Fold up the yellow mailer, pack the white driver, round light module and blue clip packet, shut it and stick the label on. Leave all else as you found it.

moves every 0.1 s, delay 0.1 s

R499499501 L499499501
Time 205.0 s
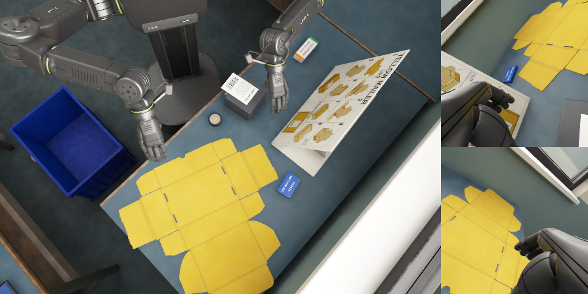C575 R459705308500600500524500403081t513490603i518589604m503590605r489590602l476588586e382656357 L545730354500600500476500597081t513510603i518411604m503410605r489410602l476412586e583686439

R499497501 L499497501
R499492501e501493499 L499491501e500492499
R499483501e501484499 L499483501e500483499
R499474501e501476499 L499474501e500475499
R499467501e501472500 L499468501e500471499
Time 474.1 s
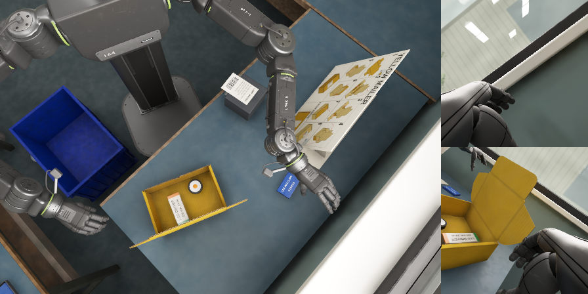C575 R413721257533595498580471447040t512513605i518566605m503566606r490566602l477567592e326666317 L571713267536579450440561552081t513509604i518413605m503412605r489412602l477416588e543690378

L501539516519489512500
L496539517519490512500
L493538519520491513500
L489537519520493514500
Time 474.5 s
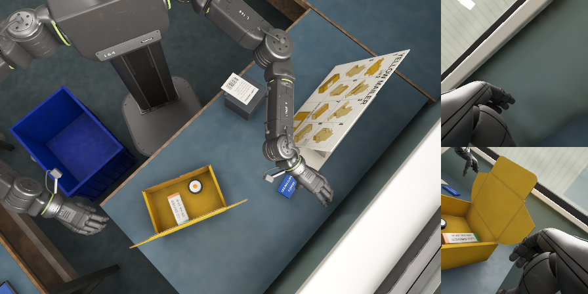C575 R413721257533595498580471447040t512513605i518566605m503566606r490566602l477567592e326666317 L571727272529592473426540554081t513509604i518413605m503412605r489412602l477416588e541690374

L486536520520495514500
L483534520520496514500
L480532521520497515500
L482525518516498513500
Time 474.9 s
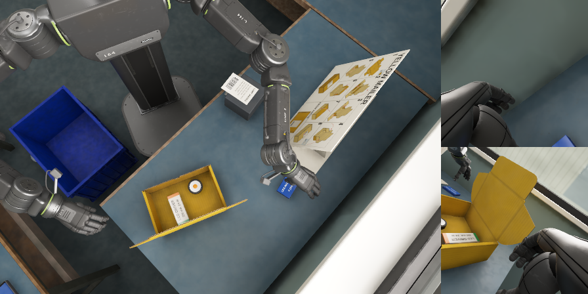C575 R413721257533595498580471447040t512513605i518566605m503566606r490566602l477567592e326666317 L566740280515599496418514556081t513509604i518413605m503412605r489412602l477416588e538691371

L488515511510499508500
hold
hold
hold
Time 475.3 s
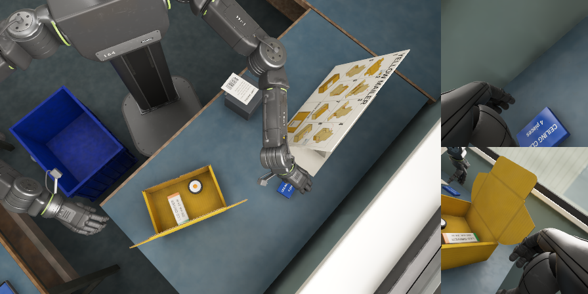C575 R413721257533595498580471447040t512513605i518566605m503566606r490566602l477567592e326666317 L562745283506600508417500555081t513509604i518413605m503412605r489412602l477416588e536692369

L500516501t500495501i499505501m500503500r500503500l500503502e495503495
L500531500500501500500t500492501i499507501m500505500r500505500l500505502
L499537500r500505500l500505502
L500530500t500495500i500504500m500505500r500505500l500502501
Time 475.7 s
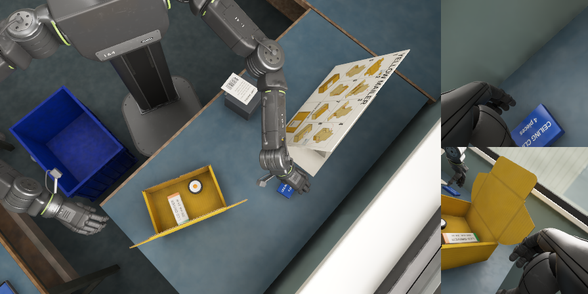C575 R413721257533595498580471447040t512513605i518566605m503566606r490566602l477567592e326666317 L562751283505599509417500556074t513503605i517418606m503416605r489416602l477420590e535693368

L499517501t500496500i500503500m500505500r500505500l500504502
L500508502t500496500i500503500m500505500r500505500l500509502
Lt500496500i500504500m500505500r500505500l500504501
Lt500496500m500505500r500506500l500505500
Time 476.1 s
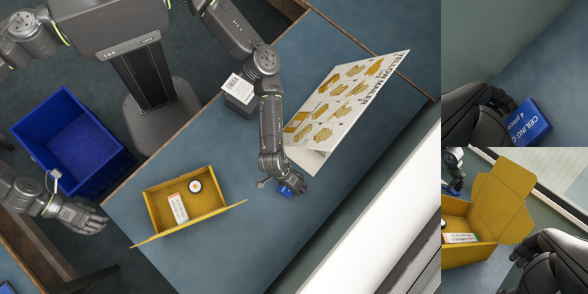C575 R413721257533595498580471447040t512513605i518566605m503566606r490566602l477567592e326666317 L562758283506599508417500556064t513498605i517422606m503421605r489422602l477427592e532696367

Lt500496500i500503500m500505500r500505500l500504500
Lt500496500i500504500m500505500r500505500l500505500
Lt500496500m500505500r500505500l500505500
Lt500496500i500503500m500505500r500505500l500504500
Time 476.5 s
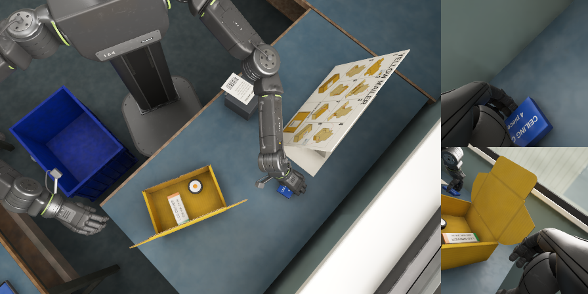C575 R413721257533595498580471447040t512513605i518566605m503566606r490566602l477567592e326666317 L562758283506599508417500556054t513494605i517427606m503427605r489428602l477432592e532696367

Lt500496500i500504500m500505500r500505500l500504500
Lt500496500m500505500r500505500l500504500
Lt500501500i500504500m500500499r500505500l500504500
Li500504500m500499500r500505500l500504500
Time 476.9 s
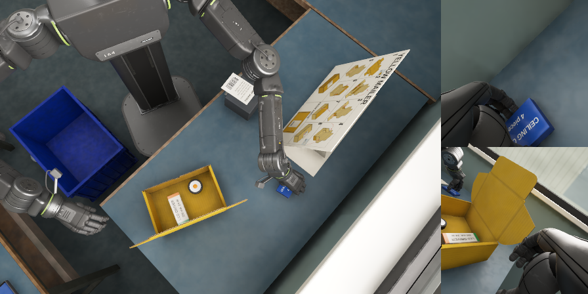C575 R413721257533594498580471447040t512513605i518566605m503566606r490566602l477567592e326666317 L562758283506599508417500556048t513492605i517431606m503432605r489434602l477437592e532696367

Li500505500r500499500l500504500
Lt499499500i501500500r501500500l500498500
Lt500491500i500502500m500502500r500501500l500495500
Lt501483498i500505499m500504499
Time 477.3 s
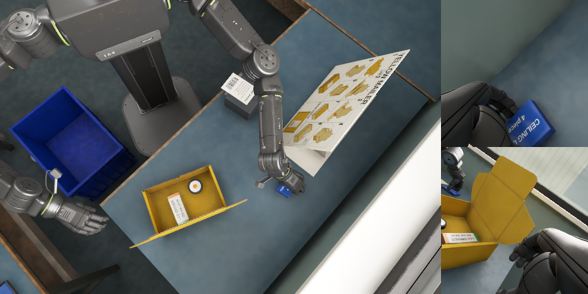C575 R413721257533594498580471447040t512513605i518566605m503566606r490566602l477567592e326666317 L562758283506599508417500556050t513494605i518433606m503430605r490435602l477439592e532696367

Lt501480498i500509499m500505499
Lr500503500
L500488501t500481497i500513498m500507499l500502500
L500468501500502500500t500482497
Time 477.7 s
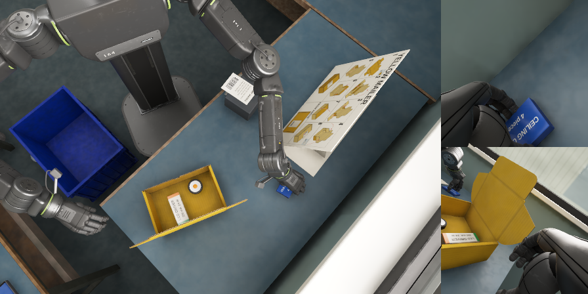C575 R413721257533594498580471447040t512513605i518566605m503566606r490566602l477567592e326666317 L562758283506599508417500556045t514490605i518432606m503432605r489435602l477435592e532696367

L500454501500506500500r500503499
L499454502500513500500r500503499
L496461503500520500500
L493467504500523501500
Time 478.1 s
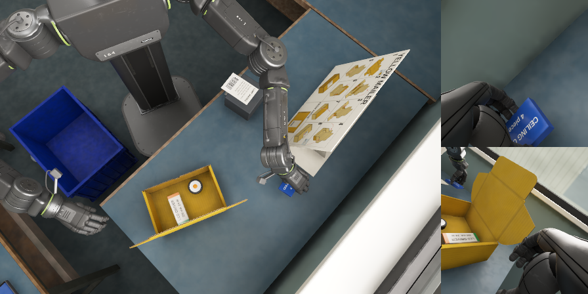C575 R413721257533594498580471447040t512513605i518566605m503566606r490566602l477567592e326666317 L561744283507599508422500563045t513490605i518433605m503433605r489437602l477437592e536692370

L488471506500524501500e517486519
L483474507500524501500
L478479509500525500500
L474485510500525500500
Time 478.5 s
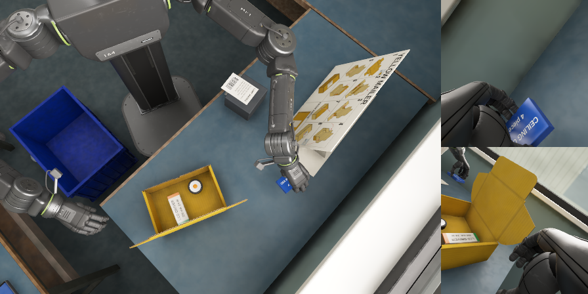C575 R413721257533594498580471447040t512513605i518566605m503566606r490566602l477567592e326666317 L557735284508599506443500582045t513490605i518433605m503433605r489437602l477437592e542688377

L472489510500524501500
L470493510500524501500
L470495511500524501500
L470496511500525501500
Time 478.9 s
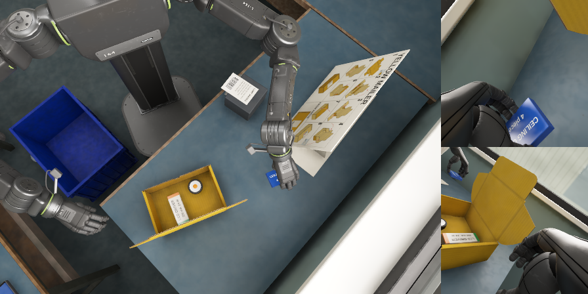C575 R413721257533594498580471447040t512513605i518566605m503566606r490566602l477567592e326666317 L548731287510599503468500595045t513490605i518433605m503433605r489437602l477437592e546687383

L470496512500525501500
L470496511500524501500
L470496511500524500500
L470496510500524500500
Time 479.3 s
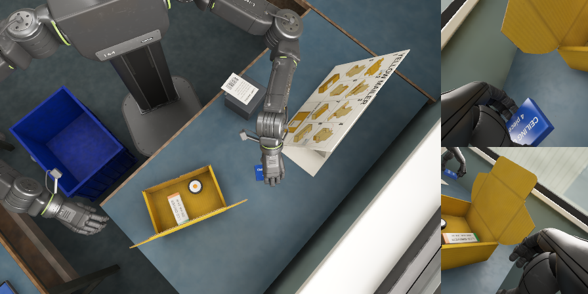C575 R413721257533594498580471447040t512513605i518566605m503566606r490566602l477567592e326666317 L538730291510599500496500600045t513490605i518433605m503433605r489437602l477437592e548686388

L469496509500524500500
L468496507500525501500
L468496504500525500500
L469497501500525500500e498497491
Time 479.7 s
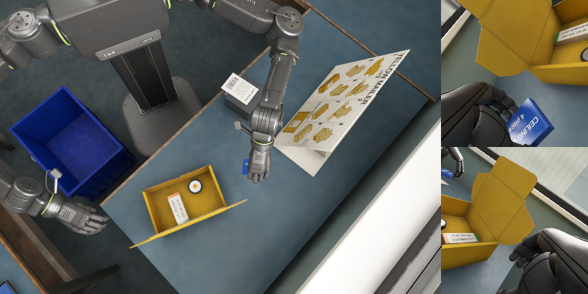C575 R413721257533595498580471447040t512513605i518566605m503566606r490566602l477567592e326666317 L528729293510599497524500597045t513490605i518433605m503433605r489437602l477437592e549686389

L469497497500524500500
L470497494500524500500
L471497491500524500500
L471498489500524500500
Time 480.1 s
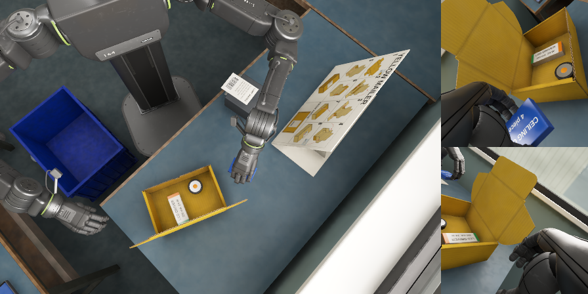C575 R413721257533595498580471447040t512513605i518566605m503566606r490566602l477567592e326666317 L517728292510599494550500587045t513490605i518433605m503433605r489437602l477437592e548685386

L472498487499524500500
L473498486499524500500
L474498485499524500500
L474498484499524500500
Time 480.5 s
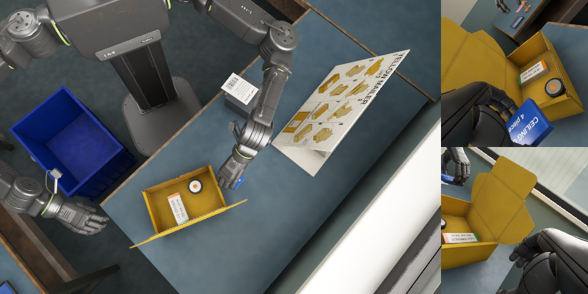C575 R413721257533595498580471447040t512513605i518566605m503566606r490566602l477567592e326666317 L508728287508599492572500569045t513490605i518433605m503433605r489437602l477437592e544686378

L473498484499524500500
L473498484499523500500
L470500482499521500500
L465503478500516499500
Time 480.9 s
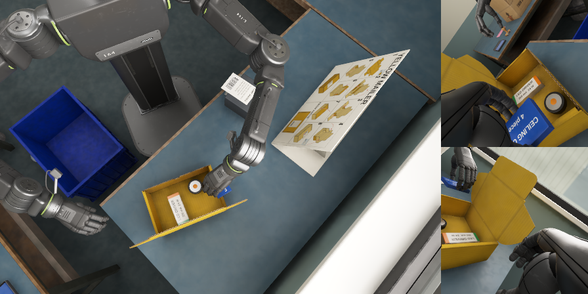C575 R413721257533595498580471447040t512513605i518566605m503566606r490566602l477567592e326666317 L499727281505599489589501546045t513490605i518433605m503433605r489437602l477437592e537687368

L464515475500510499500
L470532474
L481545478
L492550484499500500500
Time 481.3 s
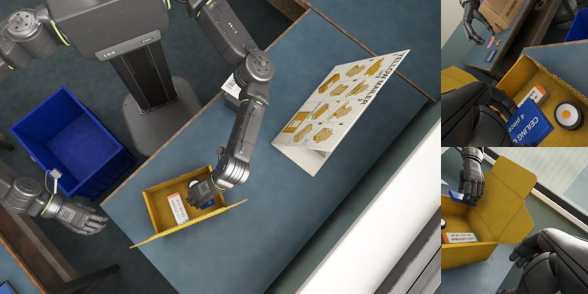C575 R413721257533594498580471447040t512513605i518566605m503566606r490566602l477567592e326666317 L487734273504599489594500535045t513490605i518433605m503433605r489437602l477437592e526689357

L500545491e477514489
L503538495
L503527498
L502515500
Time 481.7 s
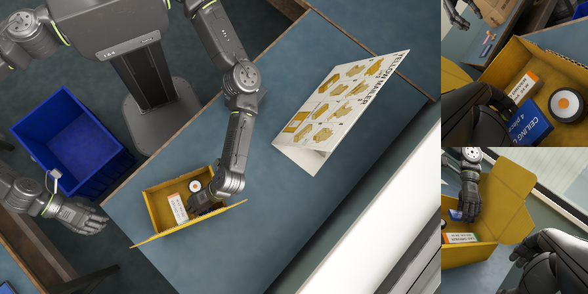C575 R413721257533595498580471447040t512513605i518566605m503566606r490566602l477567592e326666317 L486749269504599489594500535045t513490605i518433605m503433605r489437602l477437592e517694352

hold
hold
hold
L501505501t500481497i499511499r501502500
L500510501
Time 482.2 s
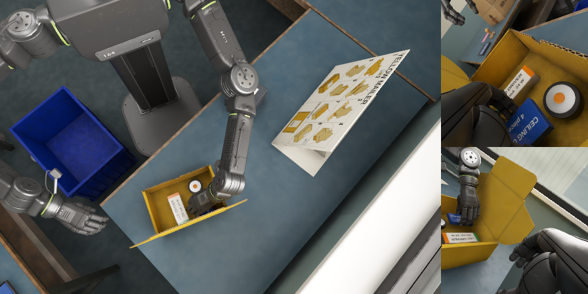C575 R413721257533594498580471447040t512513605i518566605m503566606r490566602l477567592e326666317 L487752268504599488594500535045t513490605i518433605m503433605r489437602l477437592e515695352

L500514501
L500513502
L500508502
hold
